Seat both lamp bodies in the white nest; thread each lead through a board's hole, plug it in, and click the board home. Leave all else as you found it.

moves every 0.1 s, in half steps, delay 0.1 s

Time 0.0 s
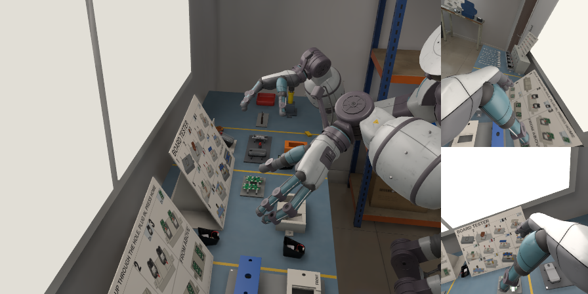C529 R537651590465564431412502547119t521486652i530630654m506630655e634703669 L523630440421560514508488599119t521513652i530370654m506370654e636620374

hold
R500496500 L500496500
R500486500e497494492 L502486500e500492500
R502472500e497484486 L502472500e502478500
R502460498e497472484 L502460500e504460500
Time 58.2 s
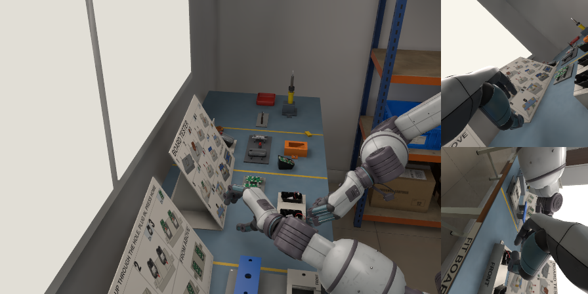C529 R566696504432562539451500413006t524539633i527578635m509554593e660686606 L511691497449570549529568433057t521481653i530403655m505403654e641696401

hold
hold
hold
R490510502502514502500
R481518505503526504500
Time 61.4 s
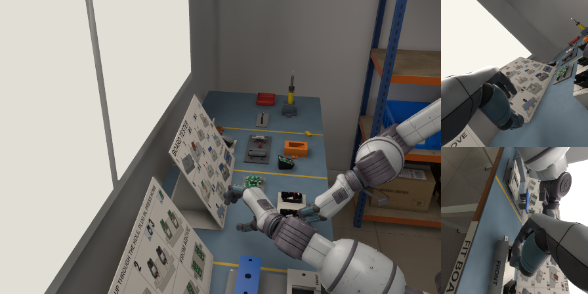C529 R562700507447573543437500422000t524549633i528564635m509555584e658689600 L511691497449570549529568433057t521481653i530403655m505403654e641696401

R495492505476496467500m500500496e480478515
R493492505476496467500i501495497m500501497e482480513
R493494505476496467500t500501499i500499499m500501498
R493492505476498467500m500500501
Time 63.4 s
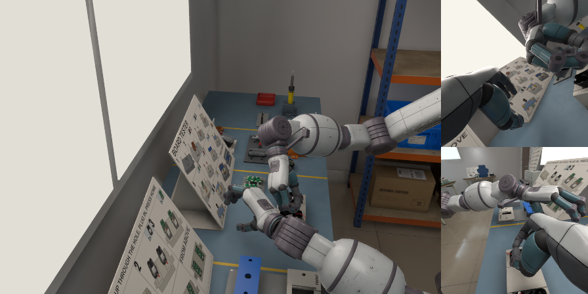C529 R557697509552579468448500414000t524549633i528565635m509554585e639680591 L511691497449570549529568433057t521481653i530403655m505403654e641696401

R490504502483496470500
R492506501486498476500
R496504501491498483500
hold
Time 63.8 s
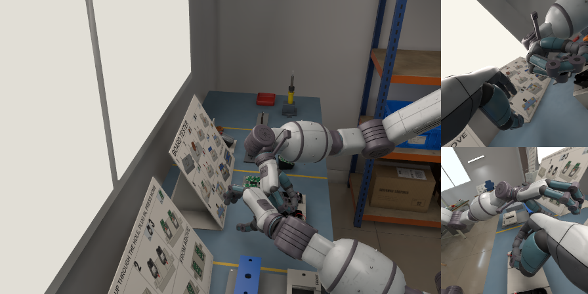C529 R556697509567563461450499413000t524549633i528565635m509554585e636679585 L511691497449570549529568433057t521481653i530403655m505403654e641696401

R500500500500500498500
hold
R500500500
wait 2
R504496497506498511500t501501500i500500499m500500501
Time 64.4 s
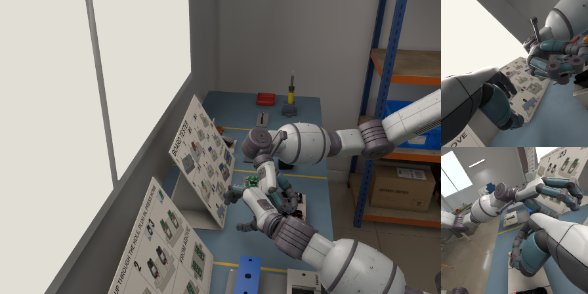C529 R556697509568562461451500413000t524549633i528565635m509554585e635679585 L511691497449570549529568433057t521481653i530403655m505403654e641696401

R508494497510498523500t500496500i499505500m500500504
R511490494514496534500t500491501i498511501m500500507
R513492496517496542500t500490500i498511500m500500506
R515488493518496546500t500494500i499507500
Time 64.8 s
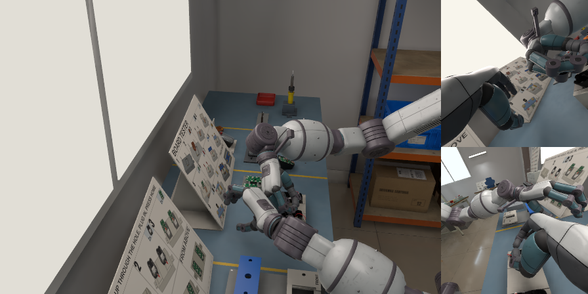C529 R557696509557576468453498412000t524543633i527573635m509554591e638680590 L511691497449570549529568433057t521481653i530403655m505403654e641696401

R515490493520496545500
R517490491520496545500m500500501
R515492493518496546500
R517494493517494544500
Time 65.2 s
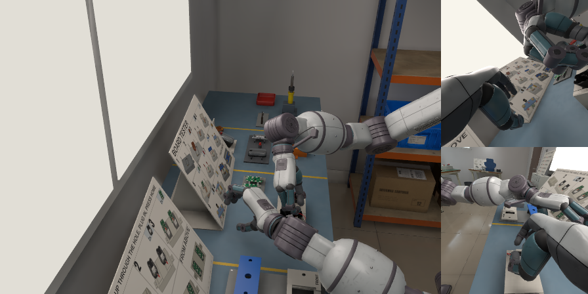C529 R559695508529594482456496410007t524539633i526578635m509554593e644680597 L511691497449570549529568433057t521481653i530403655m505403654e641696401

R517496493519494543500
R517496491519496543500
R519500491518496546500
R519502493518494546500
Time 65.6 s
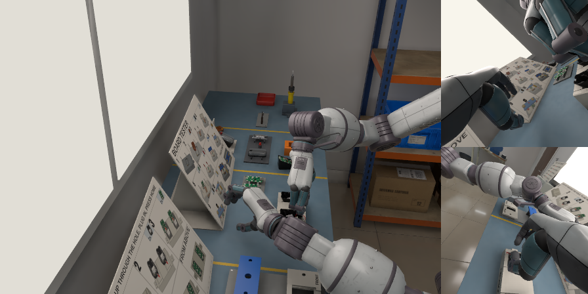C529 R561695507498600497461496408007t524539633i526578635m509554593e649681602 L511691497449570549529568433057t521481653i530403655m505403654e641696401

R517504495520494545500
R517504493520496545500
R517506493518496546500
R517506491518494546500
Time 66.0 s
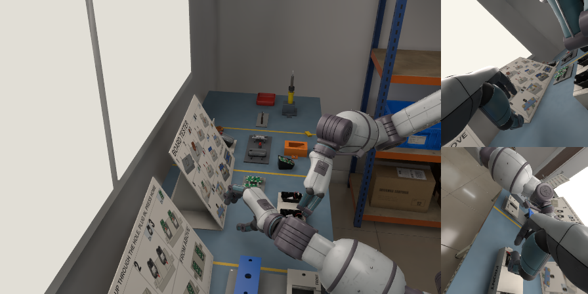C529 R563695506466593510465497406007t524539633i526578635m509554593e657684606 L511691497449570549529568433057t521481653i530403655m505403654e641696401

R517506493519494543500
R513506496516496538500
R512506496513498528500
R506504497507498517500
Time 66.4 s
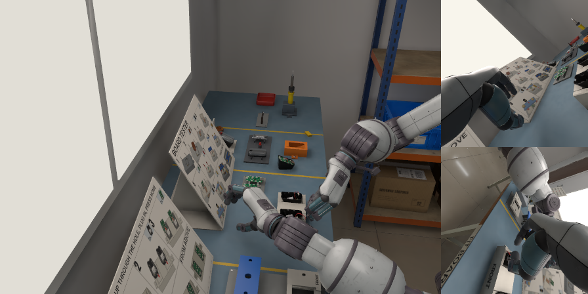C529 R565696505440578519469499405007t524539633i526578635m509554593e664688607 L511691497449570549529568433057t521481653i530403655m505403654e641696401

R502502498
hold
R500500500
hold
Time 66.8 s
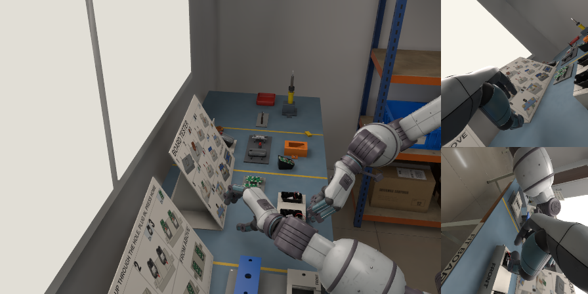C529 R566696505436574520470500405007t524539633i526578635m509554593e665688607 L511691497449570549529568433057t521481653i530403655m505403654e641696401

hold
hold
R494512501494506499500t500501500
R488522502488512500500t500503499i500498499m500500499
R486528502488512500500t500501500i500499500m499500500
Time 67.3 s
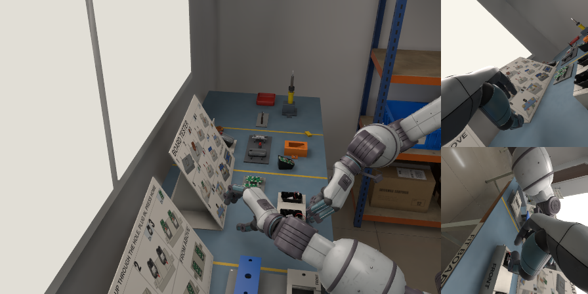C529 R564698505437576520466496406006t524540633i526577635m509554593e667690606 L511691497449570549529568433057t521481653i530403655m505403654e641696401

R487524504488510500500
R490520504492508499500t500502499i500498499m500500498
R492514503496504501500t501505498i501496498m501499496
R492510501i501495498
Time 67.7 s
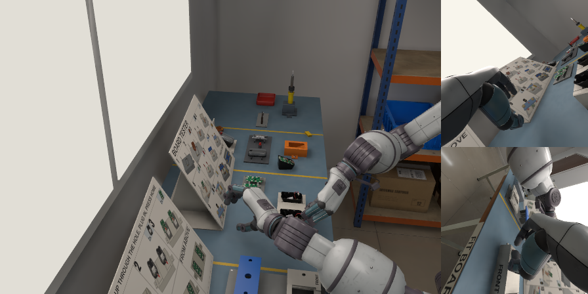C529 R562702505439577518461491409002t524542632i527575634m509554591e671693604 L511691497449570549529568433057t521481653i530403655m505403654e641696401

R492508501t500498501i500501501m500500502
R496504501
hold
Rt500499501m500501501
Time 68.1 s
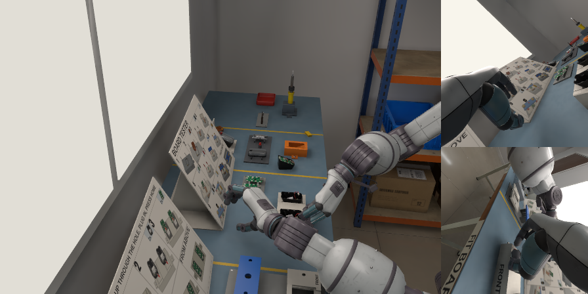C529 R561703506438577518461490408004t524541633i527576635m509554592e671693604 L511691497449570549529568433057t521481653i530403655m505403654e641696401

hold
Rt500502500i500499500
Rt500505500i500496501
Rt500505500
Rt500504500i500495500
Rt500503500i501495500
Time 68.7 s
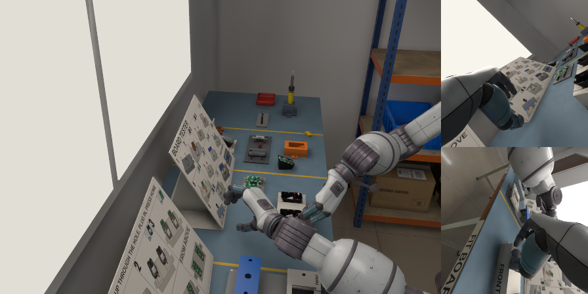C529 R561703506438577518461490408000t524545633i527572636m509554593e671693604 L511691497449570549529568433057t521481653i530403655m505403654e641696401

Rt500503500i501495500
Rt500503500i501495500
R500502500t500504500i501495499
Rt500499500i500499500
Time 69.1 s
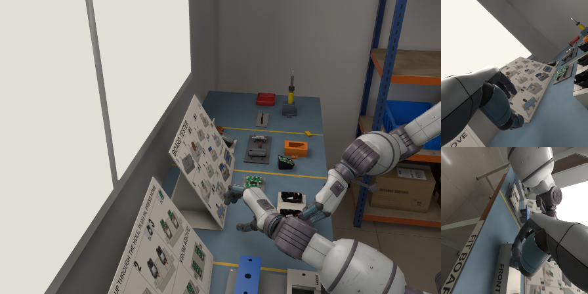C529 R561703506438577518461490408000t524548634i528567636m509554593e671693604 L511691497449570549529568433057t521481653i530403655m505403654e641696401

Rt500502498i500497498m500500499
Rt501505497i501495497m500500496
Ri501494497
Rt501506497m500500496
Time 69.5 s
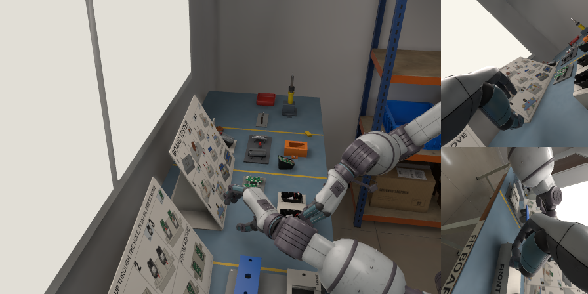C529 R561703506438577518461490408000t524548633i528566636m509555590e671693604 L511691497449570549529568433057t521481653i530403655m505403654e641696401

Rt501507497m500500496
Rm500500496
Rm500500496
hold
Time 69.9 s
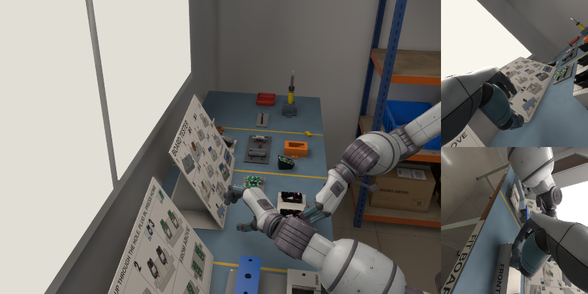C529 R561703506438577518461490408000t524548634i528566636m509555585e671693604 L511691497449570549529568433057t521481653i530403655m505403654e641696401

R500500500500500498500m500500496
R500500500499500492500
R498498500495502483500t501506497m500500497
R496494501492502473500t501504498i501496498m500501498
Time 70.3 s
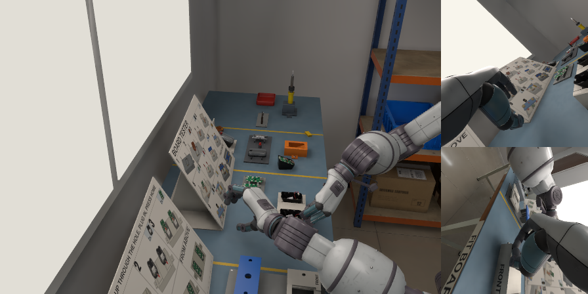C529 R562703506441579518460491409000t524548634i528566636m509555581e669692604 L511691497449570549529568433057t521481653i530403655m505403654e641696401

R496492501489504467500t500503498m500501500
R496492503488504465500t500504498m500500502
R496492501488504465500
R494490501488502463500t501505497i501495497m500500499
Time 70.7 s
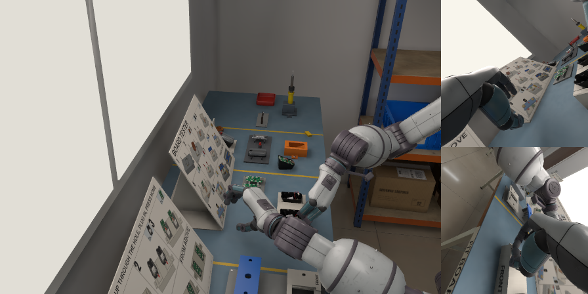C529 R562703506461591512456494410000t524548634i528566636m509555581e661689603 L511691497449570549529568433057t521481653i530403655m505403654e641696401

R494490501488502463500t501506497
R492490503490504463500i501494497
R494494503488504463500m500500499
R490492504488504465500
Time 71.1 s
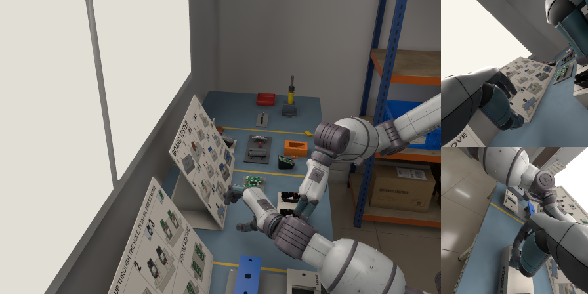C529 R562701506486599505453498412000t524548634i528566636m509555580e653685600 L511691497449570549529568433057t521481653i530403655m505403654e641696401

R490494504488502465500
R490492504488502465500
R490494504486504464500
R488496504486504466500
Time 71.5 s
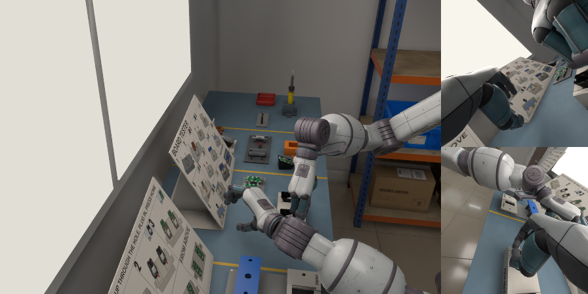C529 R561699506511599496451502413000t524548634i528566636m509555579e647683597 L511691497449570549529568433057t521481653i530403655m505403654e641696401

R488496504488504465500
R488498504488504465500
R488498504486504466500
R488498502486502466500
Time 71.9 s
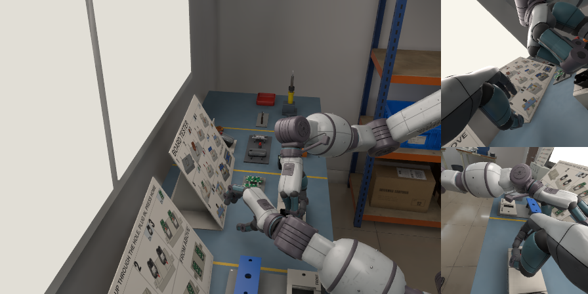C529 R560698507535593485449505414000t524548634i528566636m509555579e642682592 L511691497449570549529568433057t521481653i530403655m505403654e641696401

R488500504486502466500
R487502504486504466500
R487502504487504468500
R488502504490502473500
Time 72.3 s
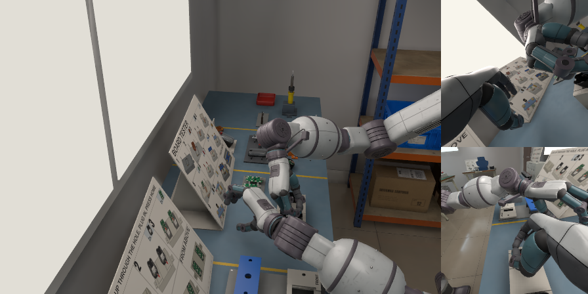C529 R558698507556579475449509414000t524548634i528566636m509555579e637680586 L511691497449570549529568433057t521481653i530403655m505403654e641696401

R492502501491502479500
R496502501496502487500
Rt500505498i500495498
R500500500500500500500t500503498i500497498m500500501
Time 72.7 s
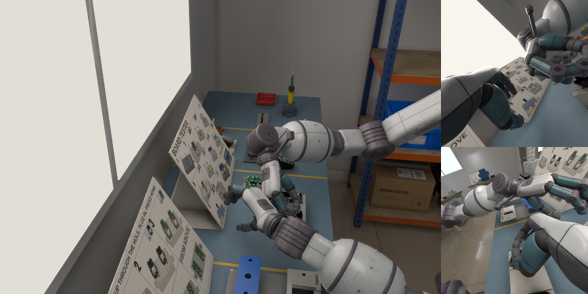C529 R557697507566569470449511414000t524548634i528566636m509555579e635680584 L511691497449570549529568433057t521481653i530403655m505403654e641696401

Rm500500502
Rm500500503
Rm500500503
hold
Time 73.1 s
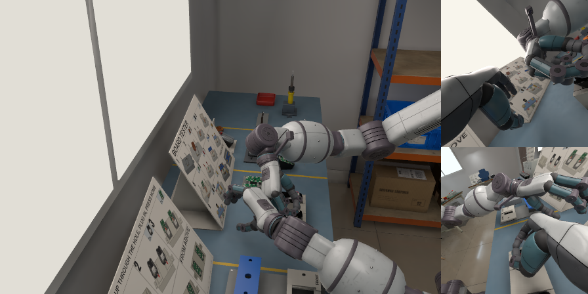C529 R557698507565569470449510414000t524547634i528566636m509555582e636680584 L511691497449570549529568433057t521481653i530403655m505403654e641696401

Rt500501499i500500499m500500503
Rt500496500i499507500m500501504
Rt500492501i499511500m500499508
Rt500492500
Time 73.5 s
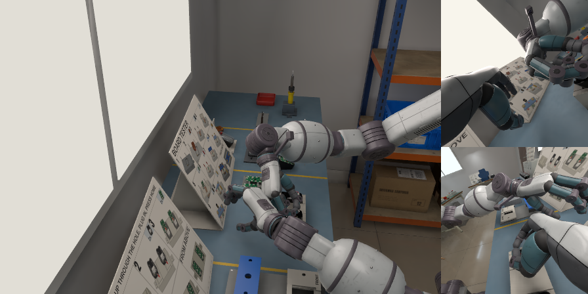C529 R557698507565569470449510414000t524544634i527572635m509555587e636680584 L511691497449570549529568433057t521481653i530403655m505403654e641696401

Rm500499505
hold
hold
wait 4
R502498500500500502500
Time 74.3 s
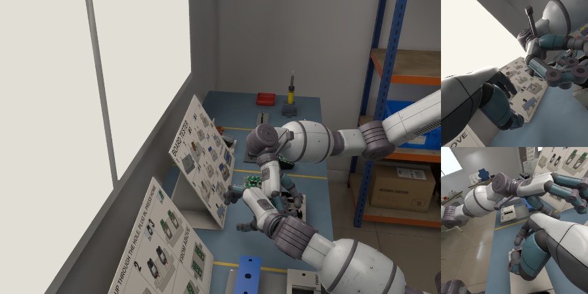C529 R557698507565569470449510414006t524539633i527577636m509554592e636680584 L511691497449570549529568433057t521481653i530403655m505403654e641696401

R504492499506500511500
R504486497511498520500
R506480497517498532500
R509478494521498539500
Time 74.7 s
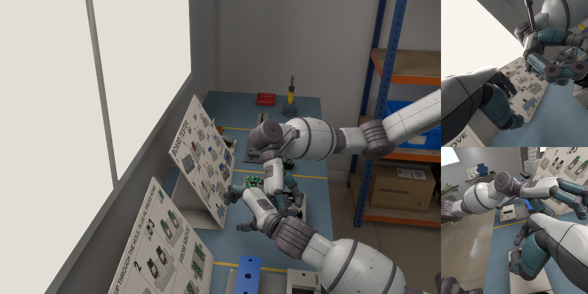C529 R557696507555580476449510415006t524539633i527577636m509554592e637679587 L511691497449570549529568433057t521481653i530403655m505403654e641696401

R512480496521498543500
R511486494521498543500
R509490494521498543500
R511492492523496543500
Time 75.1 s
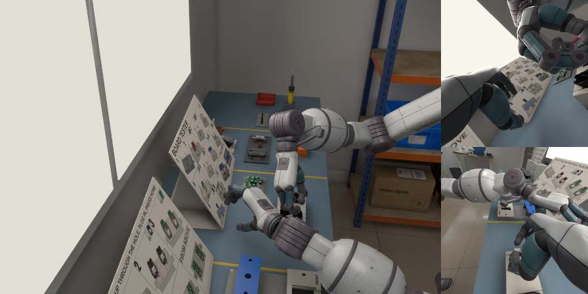C529 R558693506528596491447508415006t524539633i527577636m509554592e640679594 L511691497449570549529568433057t521481653i530403655m505403654e641696401

R511492494523496543500
R511492494521498543500
R511494494521498543500
R511494494523496543500
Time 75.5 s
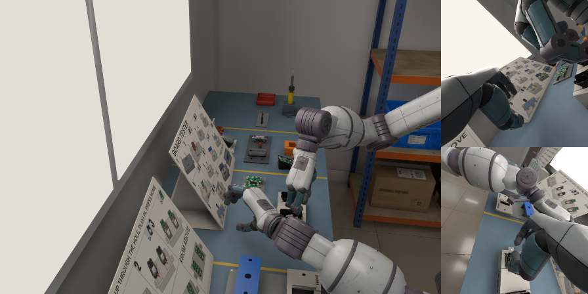C529 R559692506497600508447506416006t524539633i527577636m509554592e644679599 L511691497449570549529568433057t521481653i530403655m505403654e641696401

R511496494523496543500
R511500494523498543500
R511502494523498543500
R511502494523496543500
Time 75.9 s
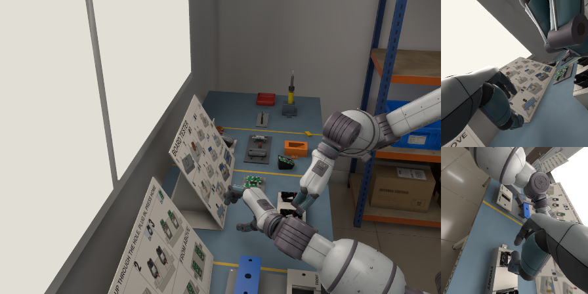C529 R560691505467591525447504415006t524539633i527577636m509554592e647680602 L511691497449570549529568433057t521481653i530403655m505403654e641696401

R511504494521496543500
R511506494521498543500
R511508494523498543500
R510508496524496545500
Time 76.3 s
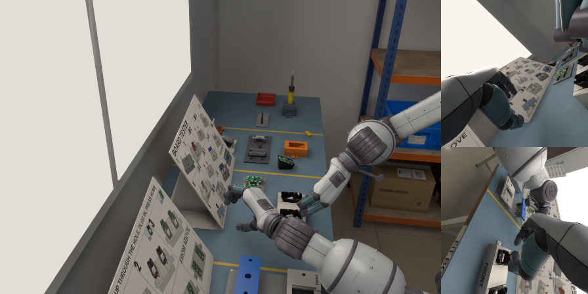C529 R561692505442572537448502415006t524539633i527577636m509554592e653684603 L511691497449570549529568433057t521481653i530403655m505403654e641696401

R508510497524496545500
R508512497524498545500e533520503
R507512495523498543500
R508512497523498543500
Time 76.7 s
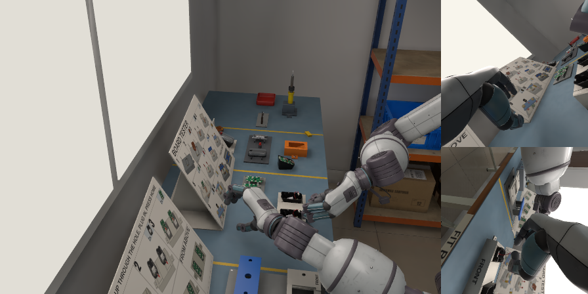C529 R562692504422543546449500414006t524539633i527577636m509554592e660688603 L511691497449570549529568433057t521481653i530403655m505403654e641696401

R506512497520498537500
R504510499515498530500
R502506500509498517500
hold
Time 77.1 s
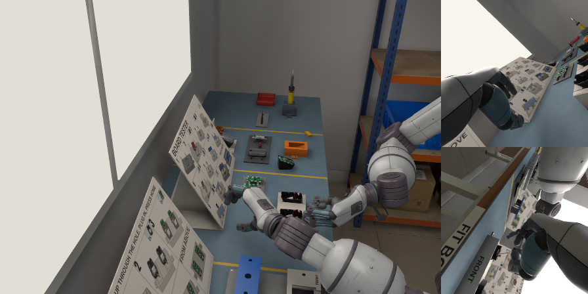C529 R563693504415521548450500413006t524539633i527577636m509554592e666691603 L511691497449570549529568433057t521481653i530403655m505403654e641696401

hold
hold
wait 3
R491508506503500504500
R483516509503500506500
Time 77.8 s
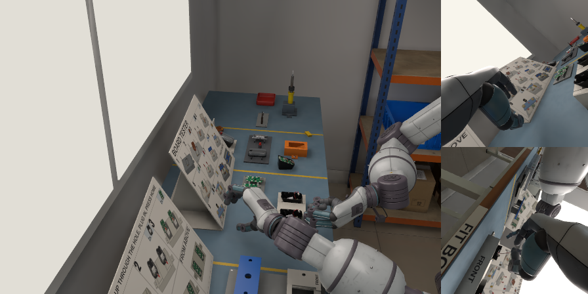C529 R562693504415521548451500413006t524539633i527577636m509554592e666691603 L511691497449570549529568433057t521481653i530403655m505403654e641696401

R483516509503500504500
R485510509
R487506508500500502500
R489504506
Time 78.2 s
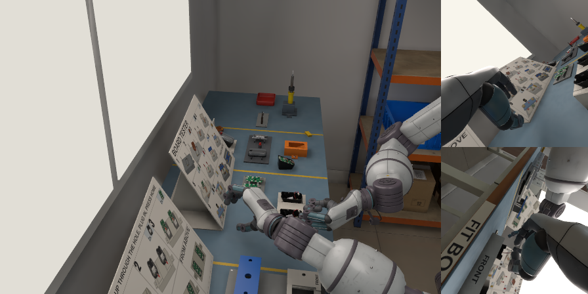C529 R559696506414518549451500413006t524539633i527577636m509554592e666691604 L511691497449570549529568433057t521481653i530403655m505403654e641696401

hold
R496500501
hold
R500500500
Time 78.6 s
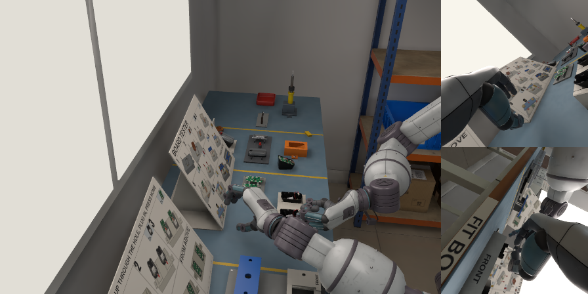C529 R557696507414517549450500413006t524539633i527577636m509554592e666691604 L511691497449570549529568433057t521481653i530403655m505403654e641696401

Rt500503500i500498500
Rt500506500i500495500
Ri500495500
Rt500504500i500495500
Ri501495500
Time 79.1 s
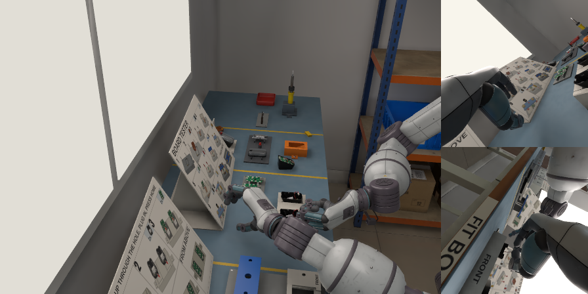C529 R558696507414517549451500413000t524544633i527572636m509554592e666691604 L511691497449570549529568433057t521481653i530403655m505403654e641696401

Rt500503500i501495500
Rt500503500i501495500
Rt500504500
Rt500504500
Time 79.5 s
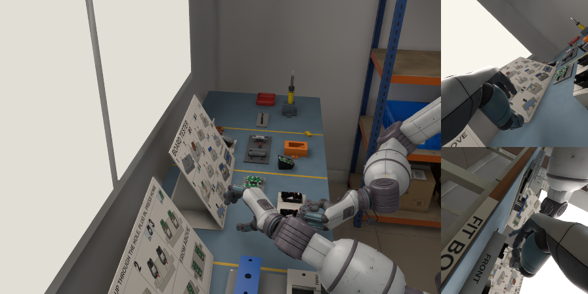C529 R558696507414517549451500413000t524547633i528566636m509554592e666691604 L511691497449570549529568433057t521481653i530403655m505403654e641696401

Rt500500499i500498499
Rt500502499i500496498m500500498
Rm500500496
Rt501502499
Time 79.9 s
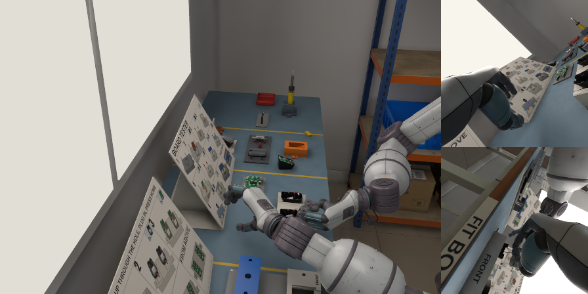C529 R558696507414517549451500413000t524548633i528565636m509554591e666691604 L511691497449570549529568433057t521481653i530403655m505403654e641696401

Rm500500496
Rm500500496
hold
Rm500500498
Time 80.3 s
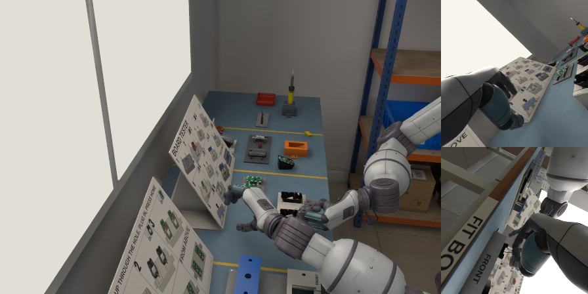C529 R558696507414517549451500413000t524548633i528565635m509554586e666691604 L511691497449570549529568433057t521481653i530403655m505403654e641696401

hold
R500500500500500498500e492494503
R500496500494500489500
R498494502488500478500
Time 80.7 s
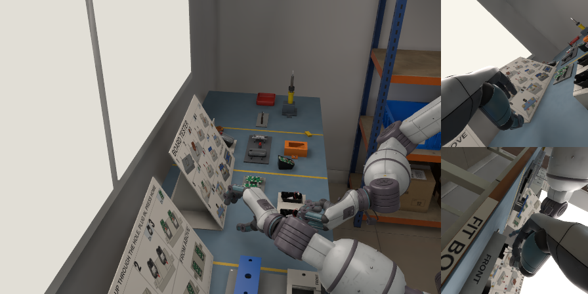C529 R558696507415521548451500413000t524548633i528565635m509554585e665690605 L511691497449570549529568433057t521481653i530403655m505403654e641696401

R498492502483500468500
R498492500482500466500
R496492501483500468500
R496494501483500468500e471476509
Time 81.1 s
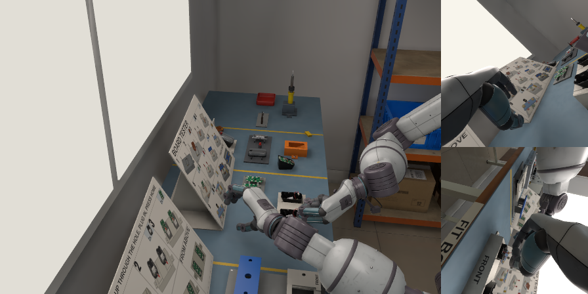C529 R558696507422544544451500413000t524548633i528565635m509554585e660687605 L511691497449570549529568433057t521481653i530403655m505403654e641696401

R496494503482500466500
R496492503480500467500
R496494503481500469500
R494494503483500468500
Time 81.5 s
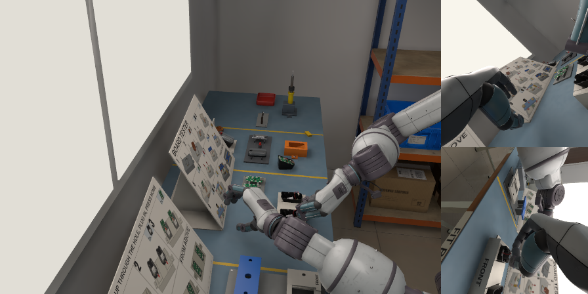C529 R558695507435566537451500413000t524548633i528565635m509554585e655682607 L511691497449570549529568433057t521481653i530403655m505403654e641696401

R494494503482500466500i500498499
R494494503483500468500
R496496503489500480500
Rm500500501
